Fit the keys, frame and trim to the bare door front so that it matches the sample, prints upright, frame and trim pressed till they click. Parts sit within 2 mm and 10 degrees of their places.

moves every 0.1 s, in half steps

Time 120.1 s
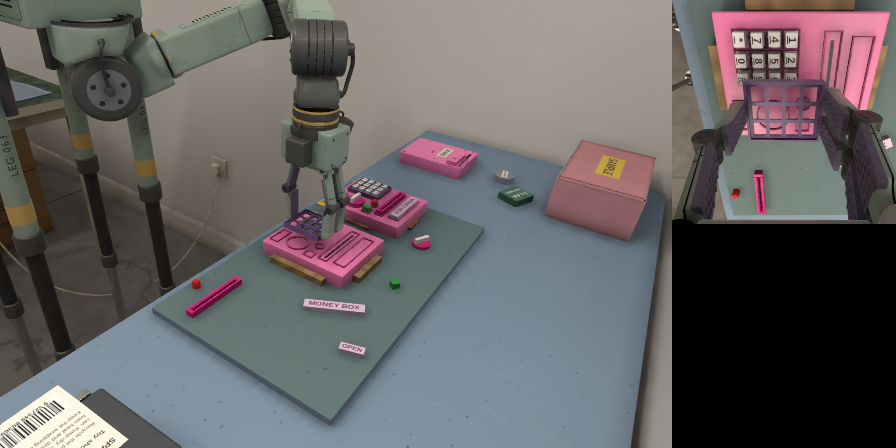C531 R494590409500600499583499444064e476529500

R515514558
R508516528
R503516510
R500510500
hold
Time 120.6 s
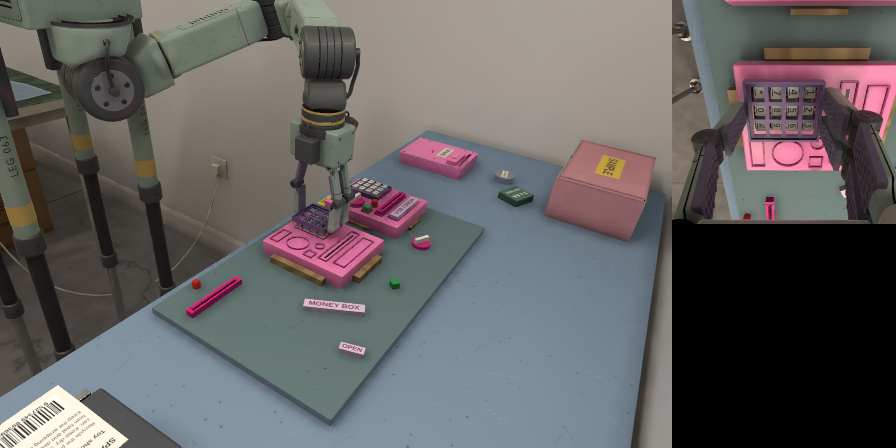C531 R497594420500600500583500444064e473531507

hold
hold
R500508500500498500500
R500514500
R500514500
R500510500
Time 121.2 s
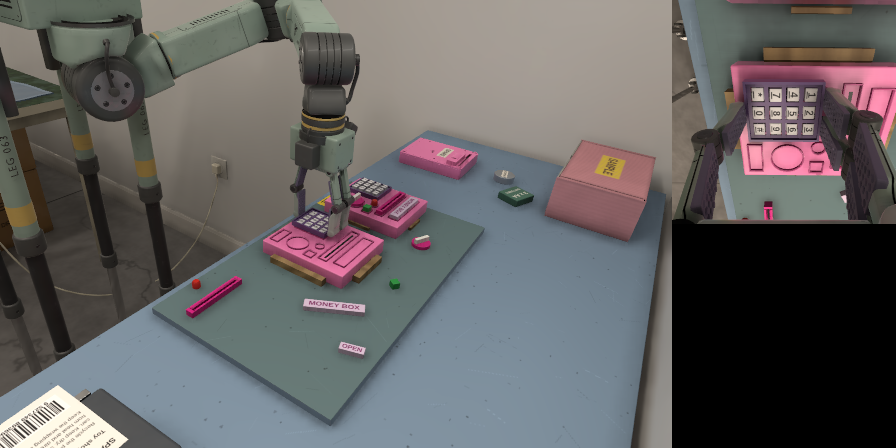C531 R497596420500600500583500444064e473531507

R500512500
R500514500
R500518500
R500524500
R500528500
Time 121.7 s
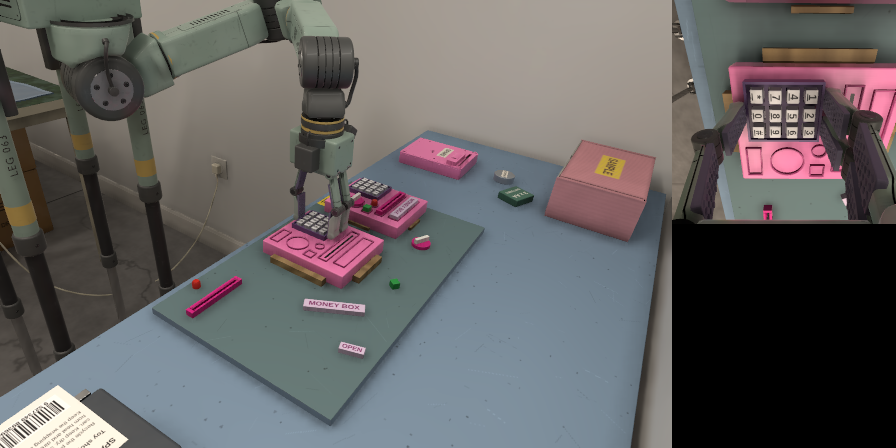C531 R497597420500600500583500444064e474532507

R500530500
R500532500
hold
hold
hold
R500518500
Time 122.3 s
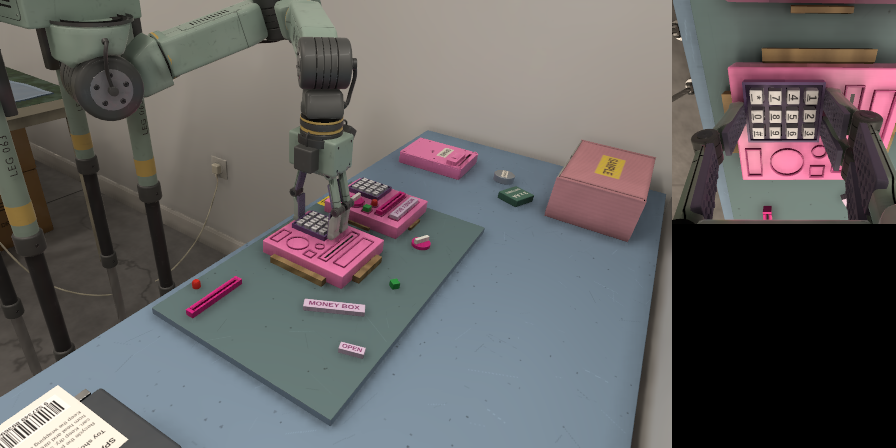C531 R497597420501600500583499444064e474532507

R500508500
R500502500
R500496500
hold
hold
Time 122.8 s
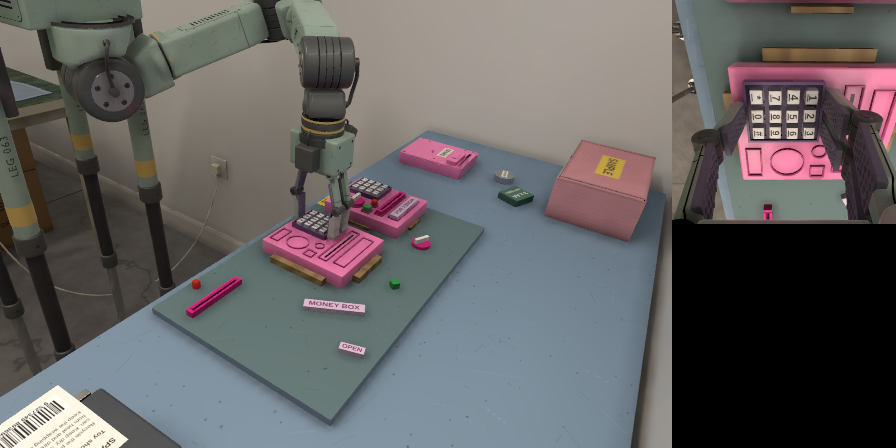C531 R497597419500600500583500444064e473531507

hold
R500502500
R500504500500500500510
R500504500500500500505
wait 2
R500498500
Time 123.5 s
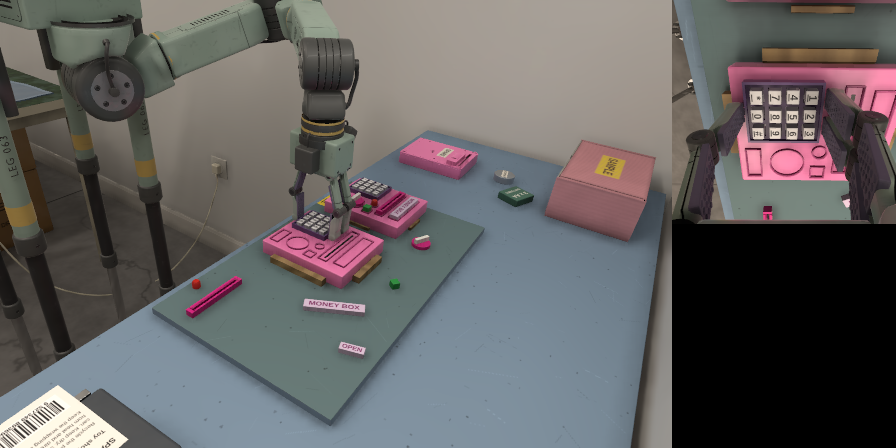C531 R497597419500600500583500444069e474532506

R500484500
R497470499500502500460
R485468488500506500460
R467474472500510500460
R444486453500516500460
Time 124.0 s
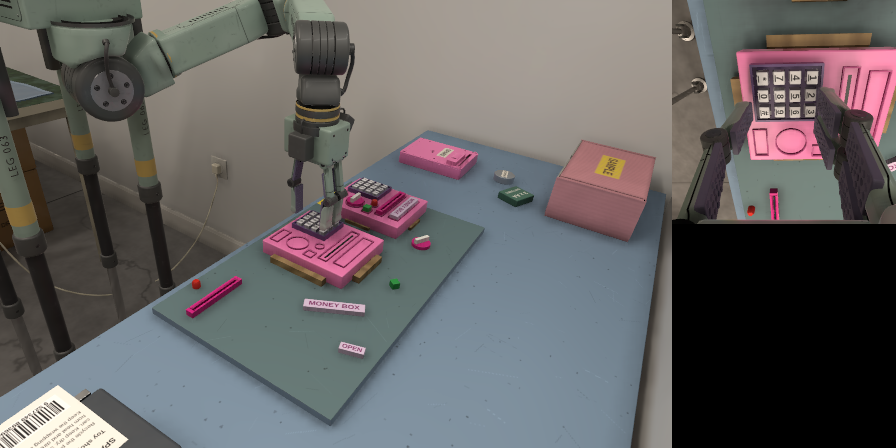C531 R494591417500600500581500441051e473528505

R427494439500520500468e523494454
R416500431500524500500
R413502428500524500500
R410500427498526501500
R413500428498526501500e528500420
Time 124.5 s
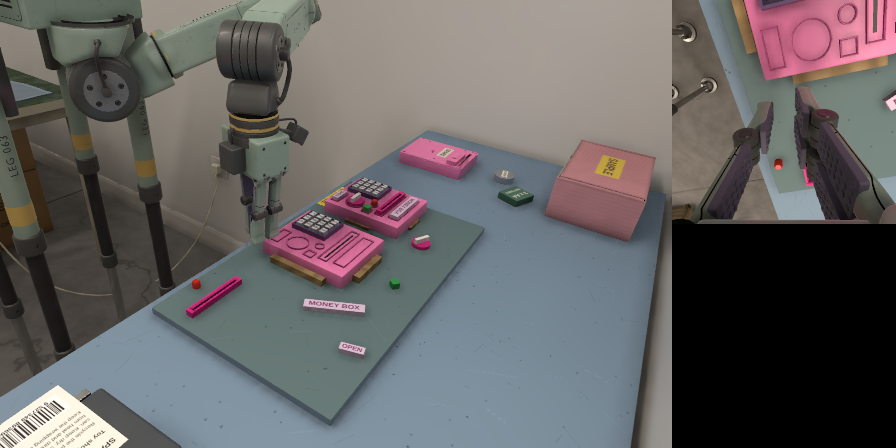C531 R473591399501600500567500426019e480525489

R417500433499524503500e535526416
R425502438501522502500e532530415
R445506455500516500500e518516434
R461506469498510501500
R480504483498504501500
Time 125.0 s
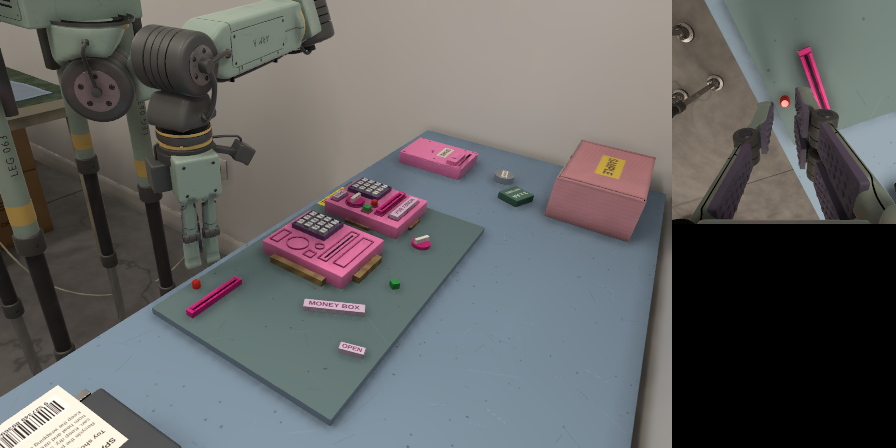C531 R456591386501600500554500416019e486529471

hold
hold
hold
R499524503
R498544501
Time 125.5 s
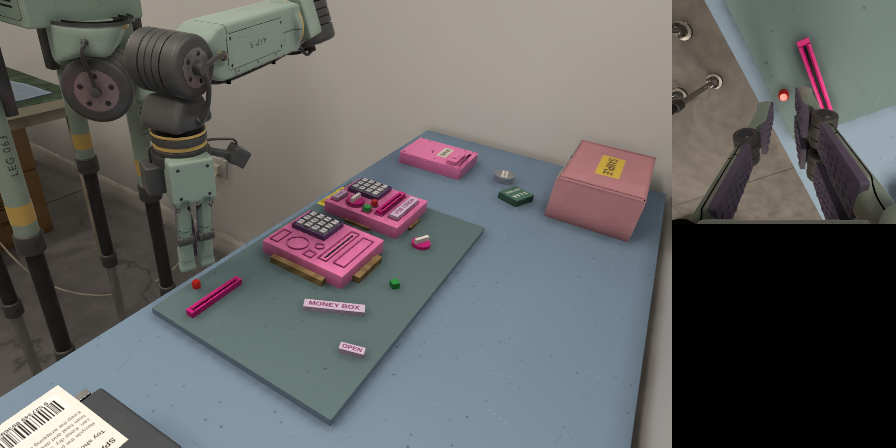C531 R455593385500600500553500415019e486530470

R500548500
R500536500
R500524500500502500500
R500516500
R500508500
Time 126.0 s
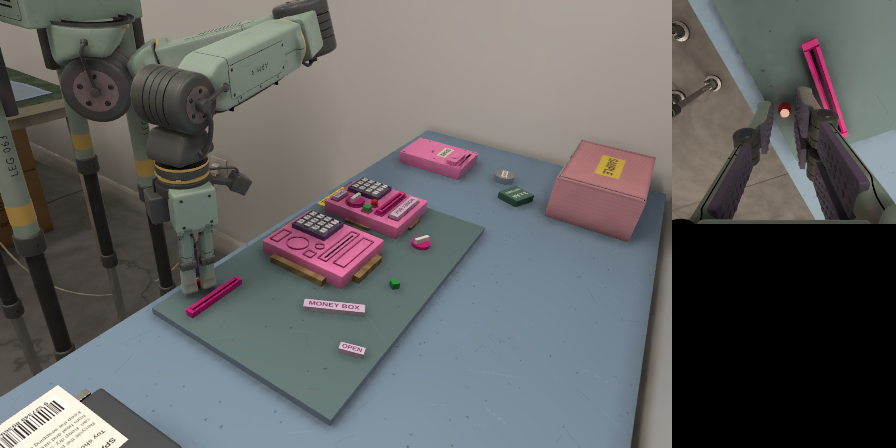C531 R455602385500600500553500415019e487533469

R500504500
hold
R500500500500500500482
hold
hold
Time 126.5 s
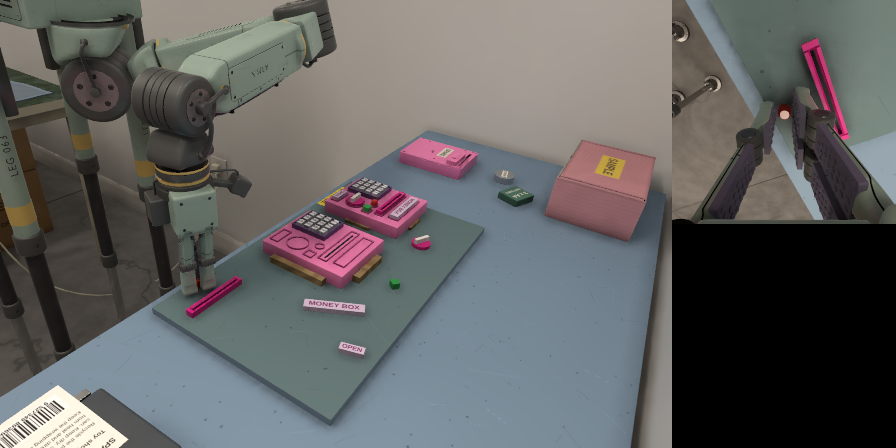C531 R455602385500600500553500415011e487533469

hold
hold
hold
hold
hold
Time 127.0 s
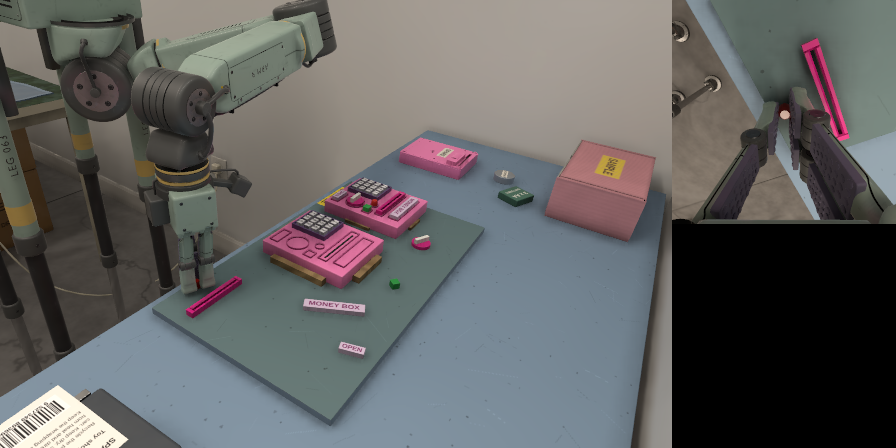C531 R455602385500600500553500415009e487533469

hold
hold
R500488500
R504472503500498500500
R522454511500494500500
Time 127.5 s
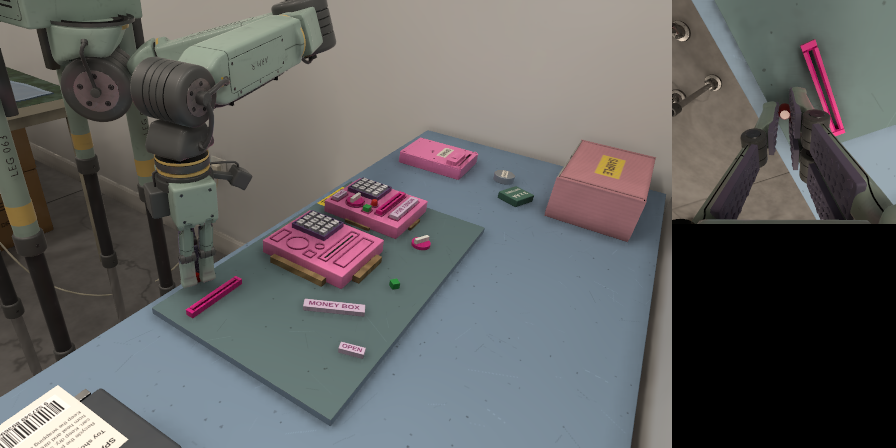C531 R456598385500600500554500416009e487532470

R544444520500488500500
R574454534500480500500e488492558
R596470545500472500500e486502568
R610486551500468500500e485508571
R613496552502468499500e486508559
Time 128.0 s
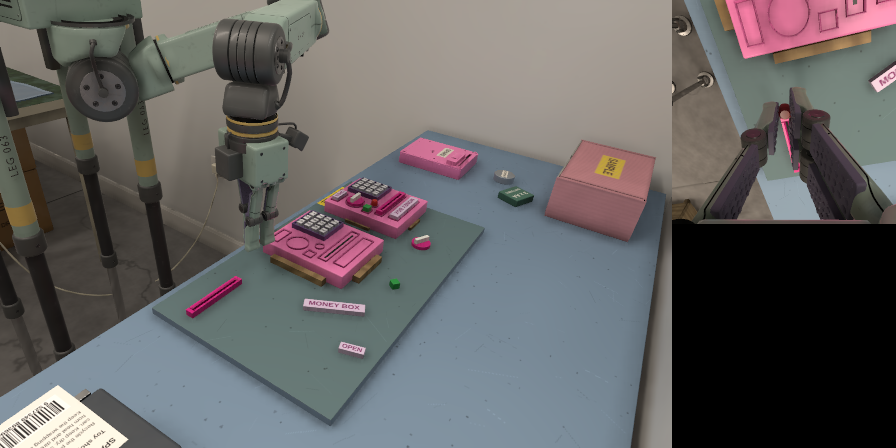C531 R475590394500600500568500427009e483531485

R607500550502470499500
R599502547502474499500
R575508535499480498500
R551516523499486498500
R524522512501492497500
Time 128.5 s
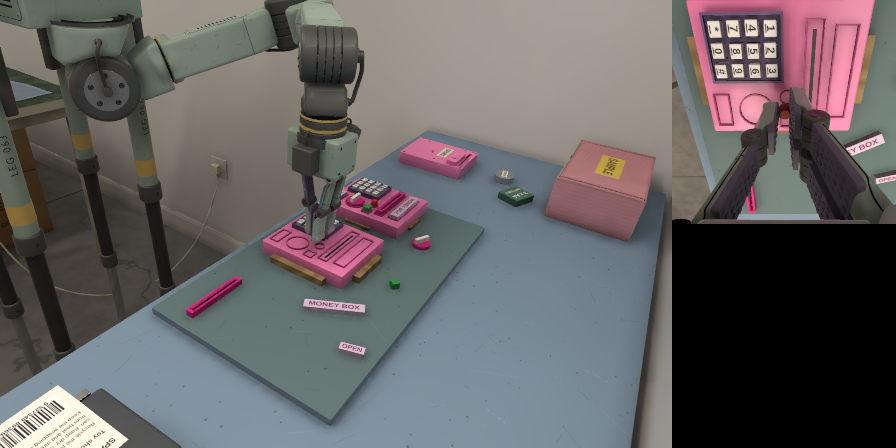C531 R498592405500600500583500444009e481533494

R509522504
R500516500
hold
hold
hold
R500502500501500502500
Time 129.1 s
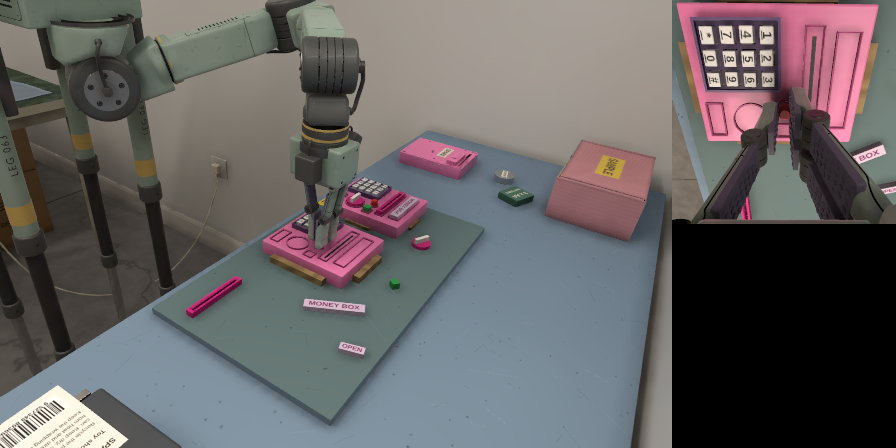C531 R498594405500600500583500444009e481534494

R500506500502500504500
R499508498
R499508498
R500510500
R500514500
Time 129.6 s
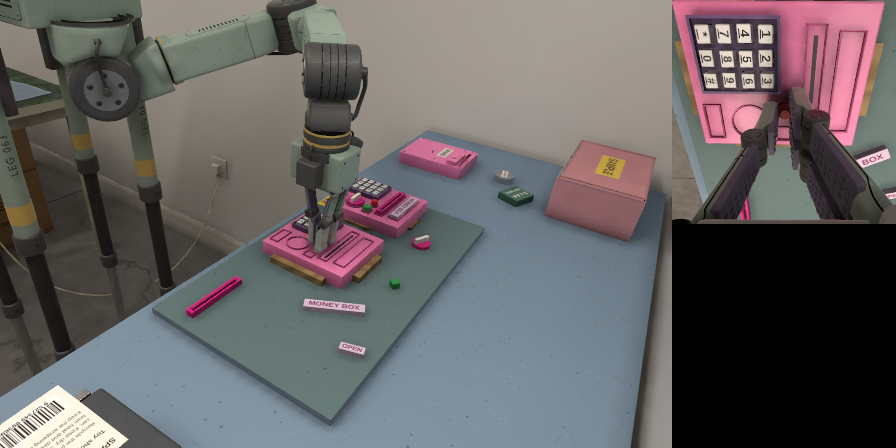C531 R498596405499600501583502444009e481535493

R500516500
R500520500
R500526500
R500528500
R500528500
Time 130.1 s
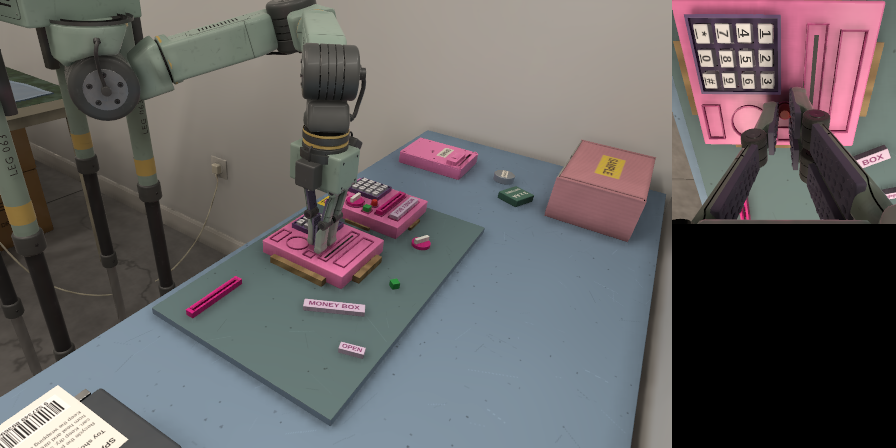C531 R498596405499600501583501444009e482535493

hold
hold
R500518500
R500508500
R500502500
R500496500
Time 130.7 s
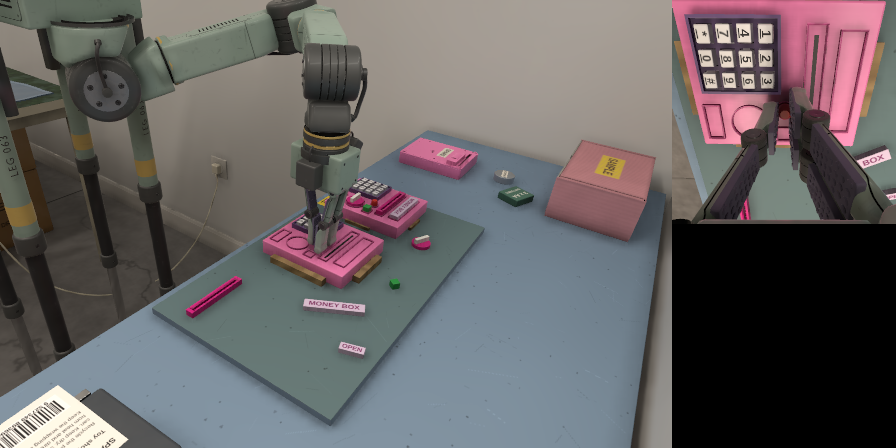C531 R498596405499600501583502444009e481535493

hold
hold
hold
R500502500
R500504500500500500510
R500502500500500500507
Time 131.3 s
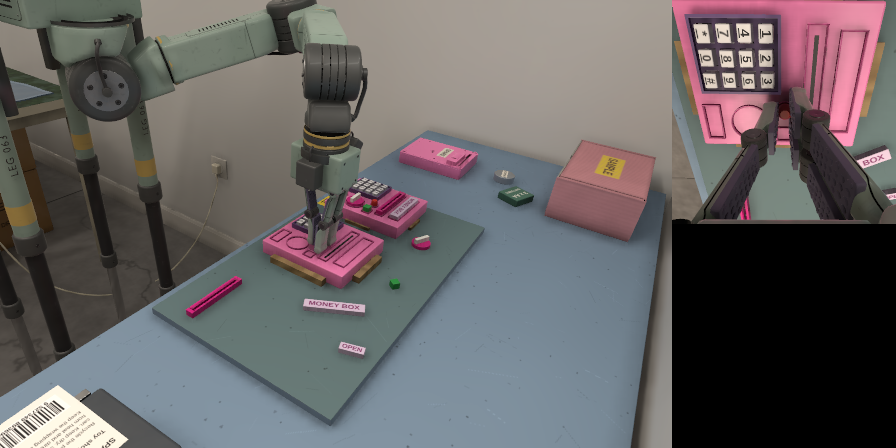C531 R498596405499600501583502444010e481535493

hold
hold
hold
R500488500
R504476498500502500503
R519470490500512500500
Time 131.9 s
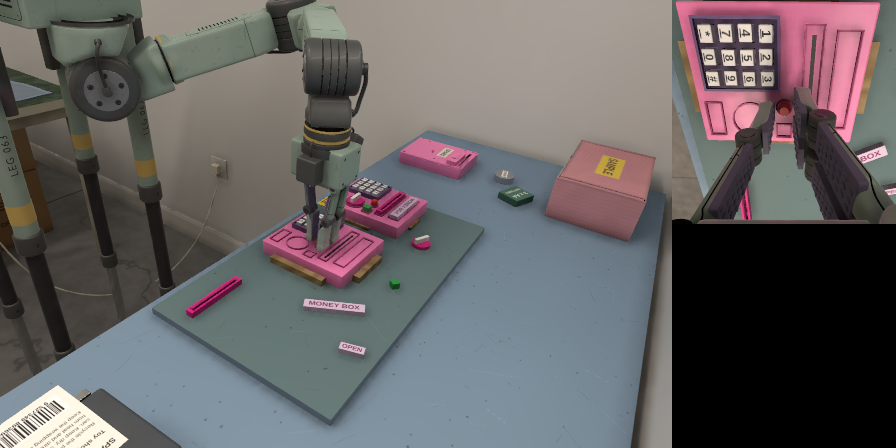C531 R498594405499600501583501444016e481534493

R538476478500526500500
R564486462500542500500
R580496451499554498500
R586500448499558498500
R583502452499556498500
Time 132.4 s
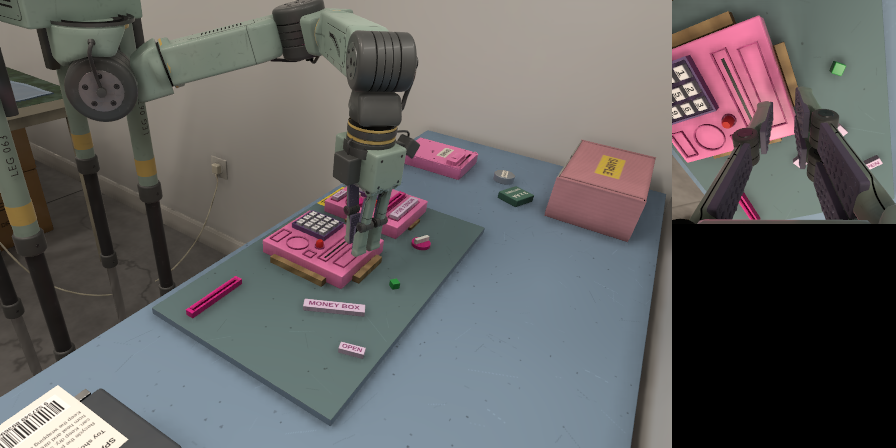C531 R512590397499600501560501420019e486536480

R565504461499544498500
R546506471498530496500
R522504486498516496500
R509502495499506498500
hold
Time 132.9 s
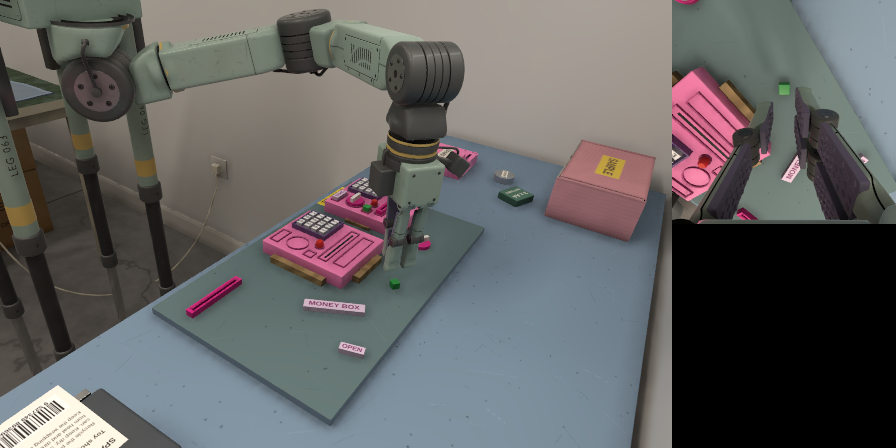C531 R524591389500600500535500406019e488538472

hold
R501522502500502500500e503518505
R499544503
R498550501500502500500
R500536500
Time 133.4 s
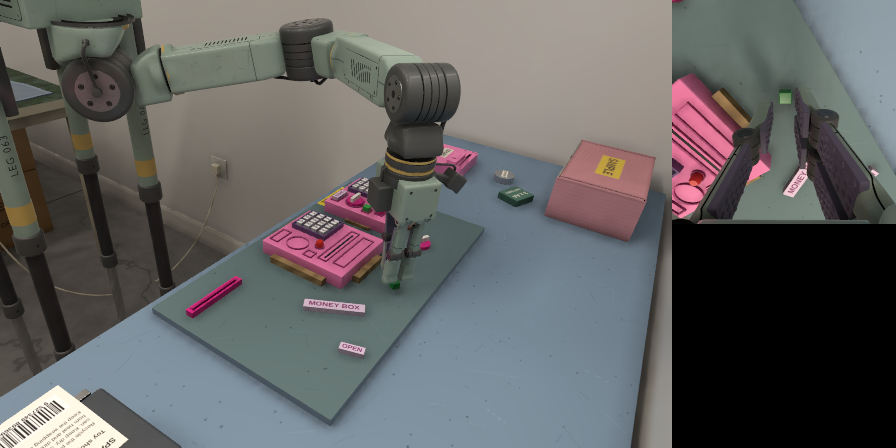C531 R525598390500600501534501406019e489543472

R500522500
R500516500
R500510500
hold
hold
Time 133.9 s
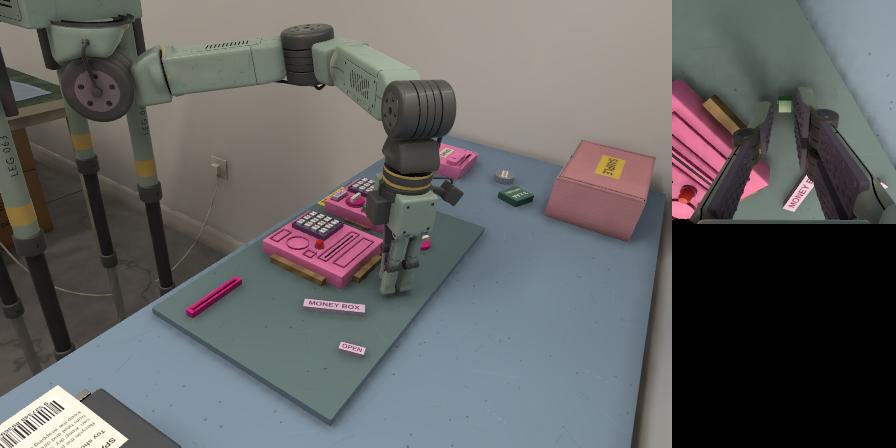C531 R525602390500600500534500406019e489544473

R500500500500500500481
hold
hold
hold
hold
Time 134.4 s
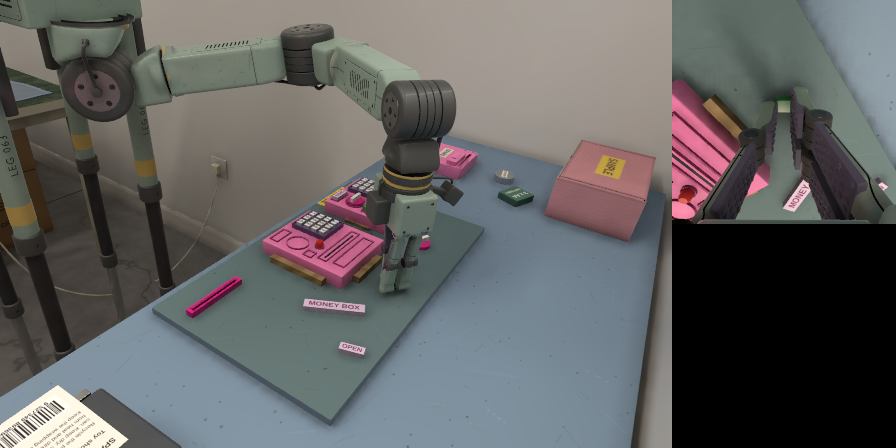C531 R525602390500600500534500406012e489544473

hold
hold
hold
hold
hold
R500486500
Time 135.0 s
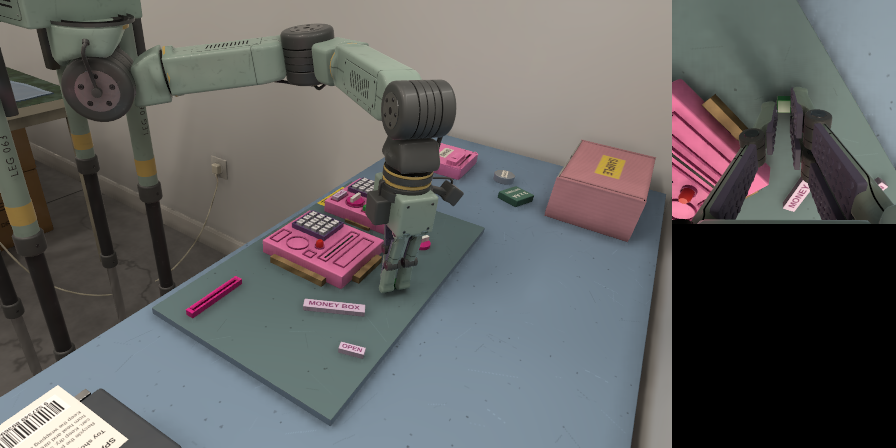C531 R525602390500600500534500406011e489544473

R496470502500498500500
R479450507500488500500
R456442512500474500500
R427452520500458500500
R406474527501446502500
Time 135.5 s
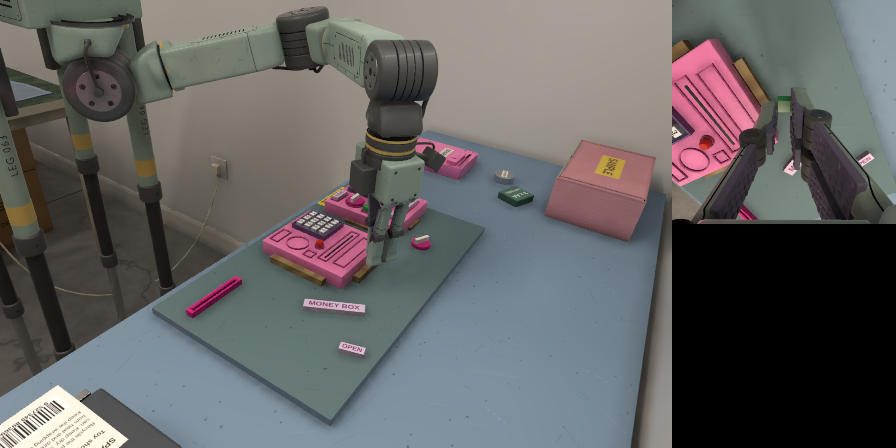C531 R516591392501600500549500413011e487537477

R399490531501440502500
R404498528499444503500
R422506523499454503500e487492536
R448516516501468502500e493500522
R474524507501484502500
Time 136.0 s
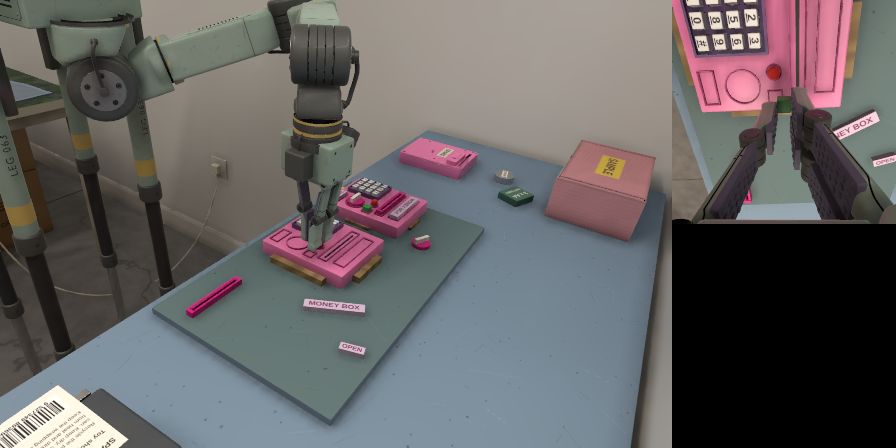C531 R496590398501600500580499440011e483533488

R489524501
hold
R500506500
hold
hold
R500502500
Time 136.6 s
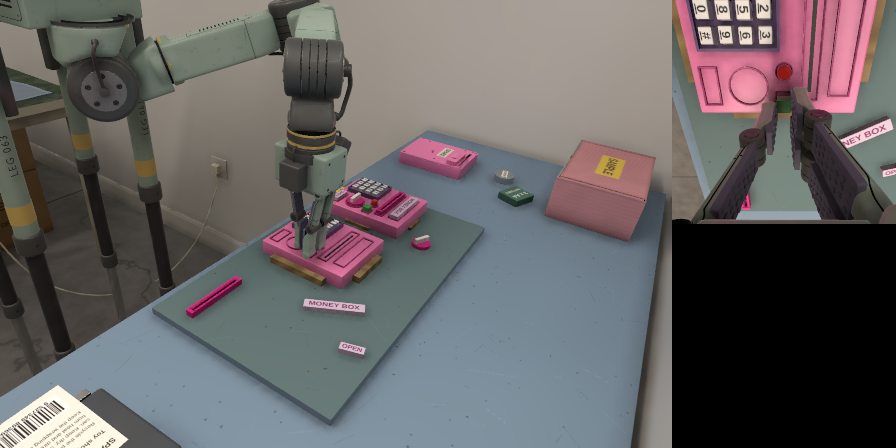C531 R493594399500600500582500443011e483534488

R500506500497500499500
R500508500
R500508500
R500510500
R500514500
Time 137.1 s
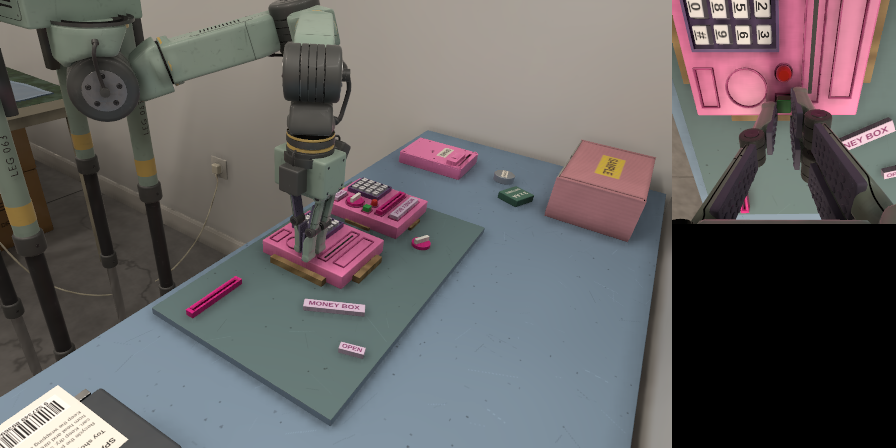C531 R493596398501600499582499443011e483535489

R500516500
R500522500
R500526500
R500528500
R500528500
hold
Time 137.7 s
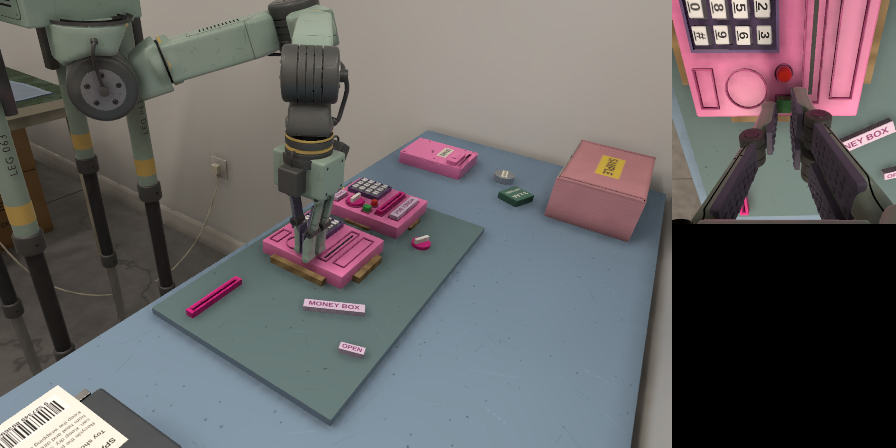C531 R493596398502600499582498443011e483535489

hold
R500518500
R500508500
R500502500
R500496500
hold
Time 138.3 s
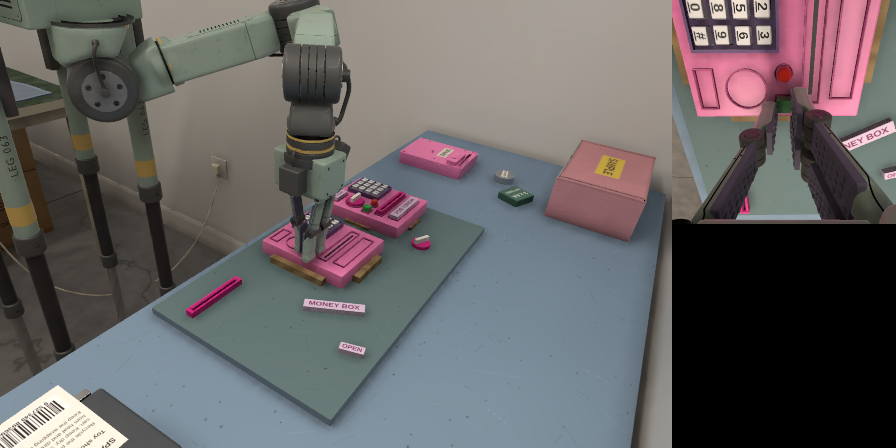C531 R493596398501600499582499443011e483534489

hold
hold
R500502500
R500504500500500500510
R500504500502500499505
hold
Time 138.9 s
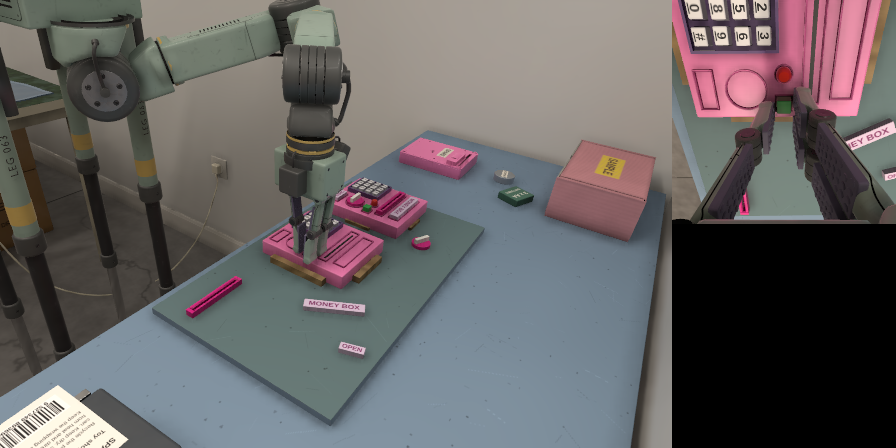C531 R493596398501600500582499443016e483534489

R500500500500500500500
R500498500
R500488500
R496480497500500500503
R480474488
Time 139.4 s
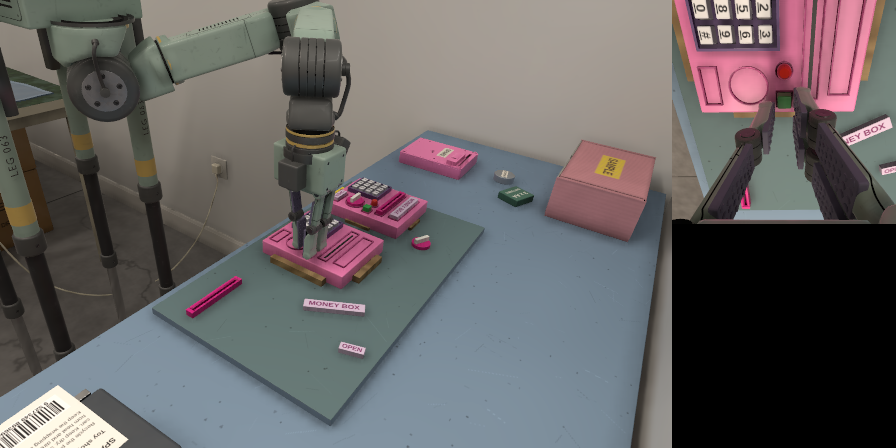C531 R493594398501600499582499443016e483533489

R457476473
R427486455
R406494441e511486435
R401500437501498502500
R408502440
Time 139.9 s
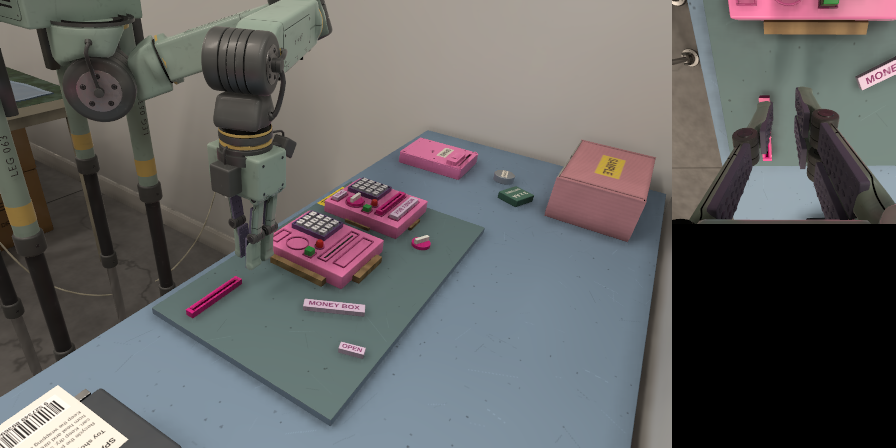C531 R472591385501600500583499444019e485529477

R427504455501500502500
R450504470
R474504484
hold
hold
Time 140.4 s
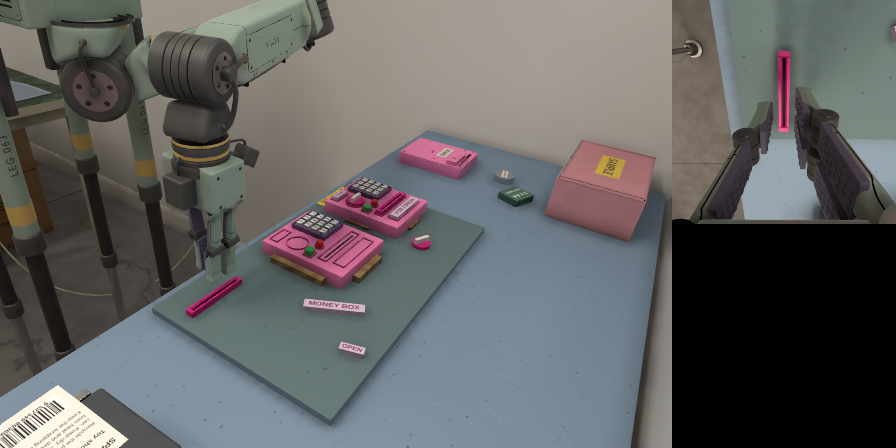C531 R463591379500600500583500444019e485527467

hold
R500524500
R500546500
R500548500
R500534500
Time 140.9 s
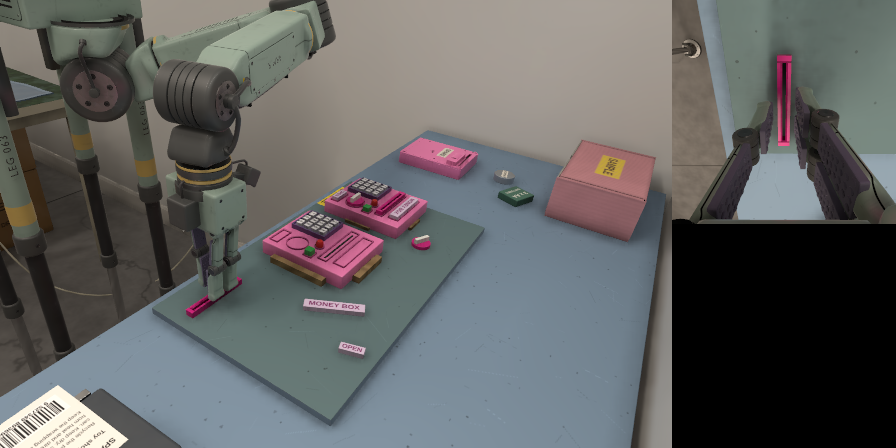C531 R463599379500600500583500444019e486529466

R500524500
R500516500
R500508500
R500504500
hold
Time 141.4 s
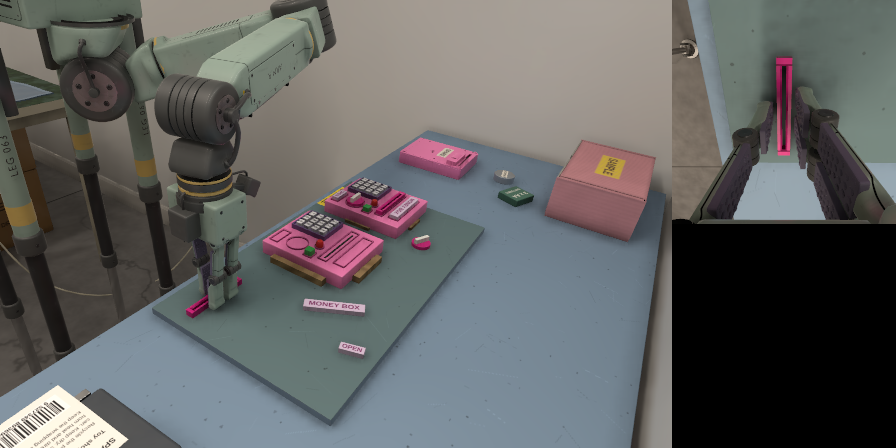C531 R463602379500600500583500444019e487531466

hold
R500500500500500500481
hold
hold
hold
hold
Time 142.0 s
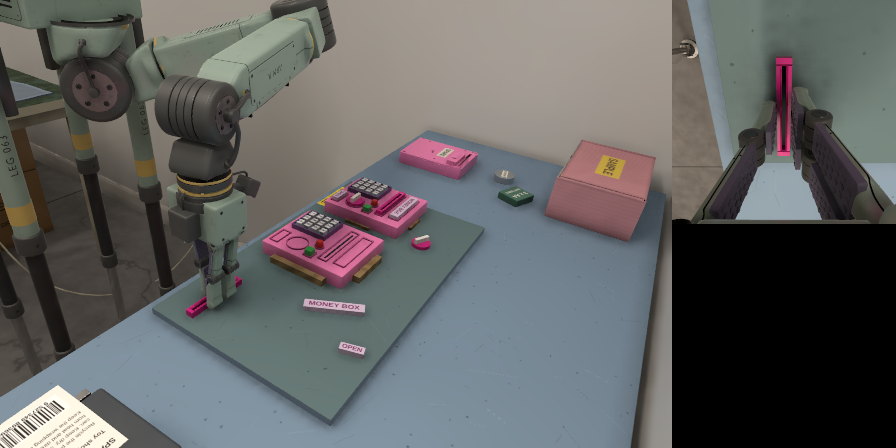C531 R463602379500600500583500444012e487531466

hold
hold
hold
hold
hold
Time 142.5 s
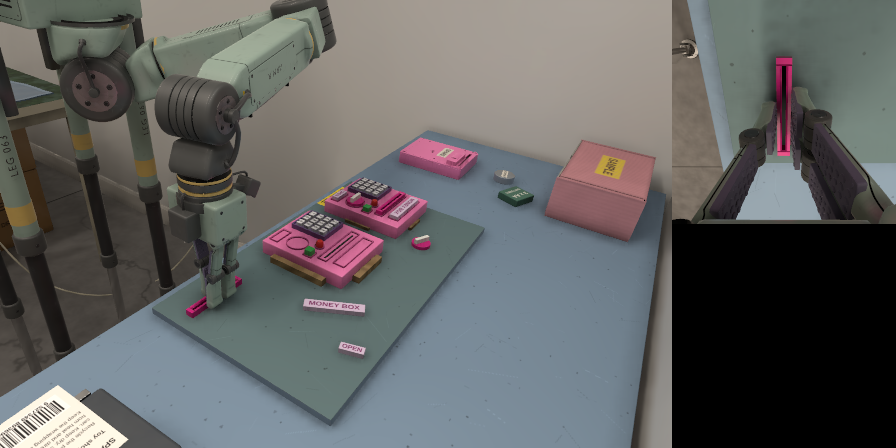C531 R463602379500600500583500444011e487531466

R500488500
R504474503
R521454514e494488523
R543444527e493490542
R573452545e490496559
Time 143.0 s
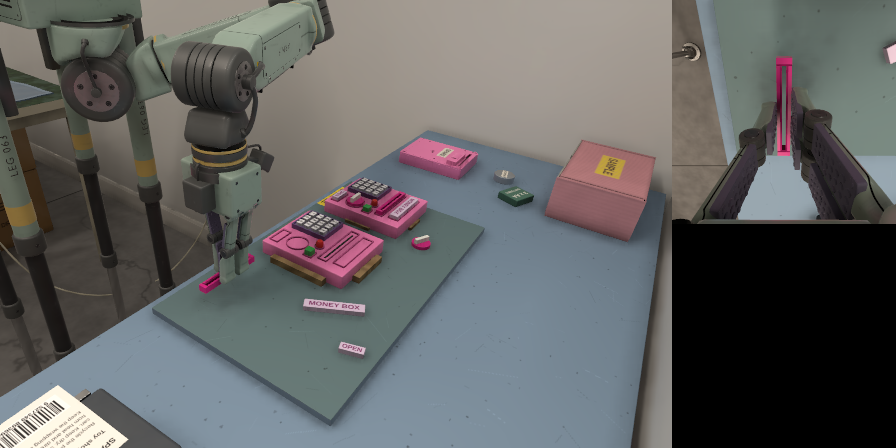C531 R469592383500600500583500444011e485529471

R594468559
R609486570
R615496573
R609500567
R600502561
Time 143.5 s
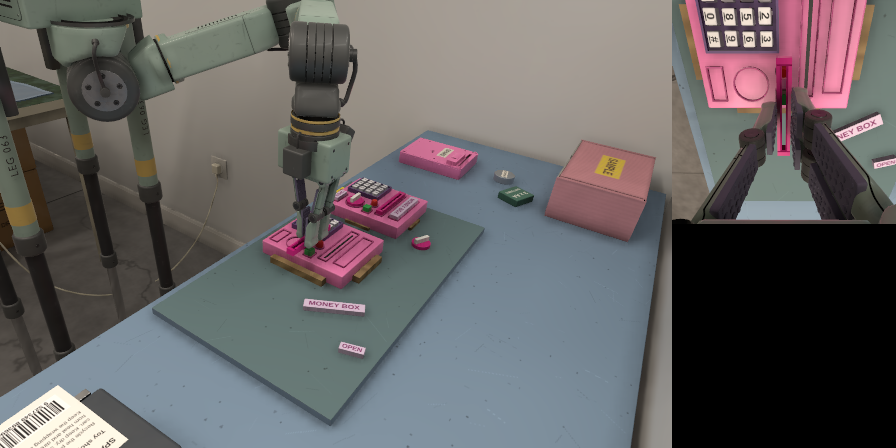C531 R497590401499600500583500444011e482531489

R574508547
R548516531e499518519
R525522514
R508522503
R500516500
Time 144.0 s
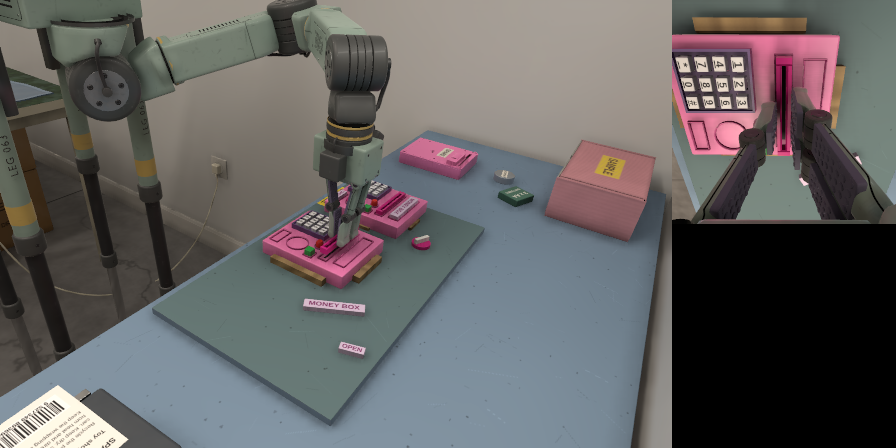C531 R506594406500600500583500444011e482535493

hold
hold
hold
R499502498
R501506497
R502508499
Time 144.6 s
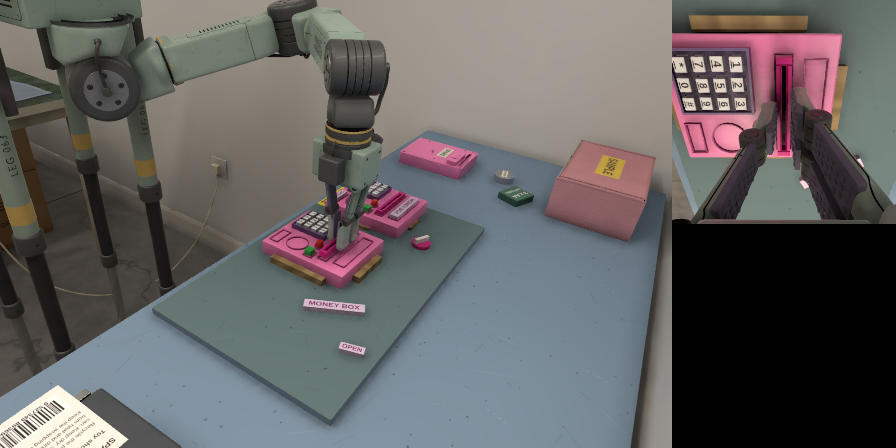C531 R506595406500600500583500444011e482536493

R500510500
R498510501
R500512500
R500516500
R500520500
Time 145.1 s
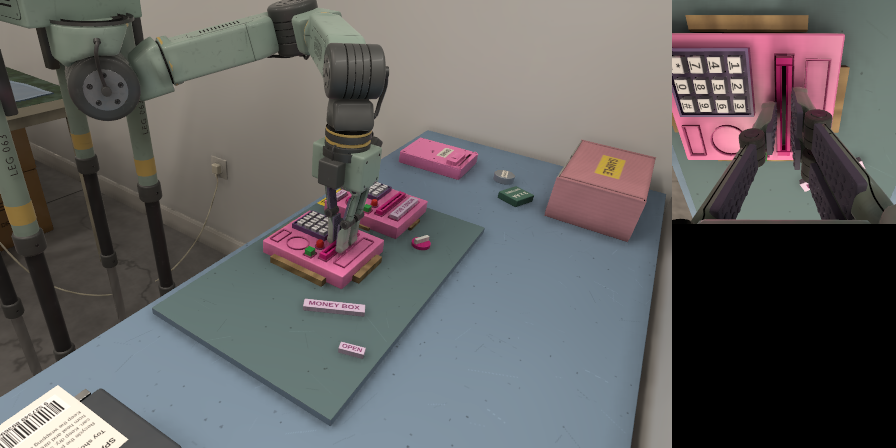C531 R506596406500600500583500444011e482536493

R500526500
R500530500
hold
hold
R500518500
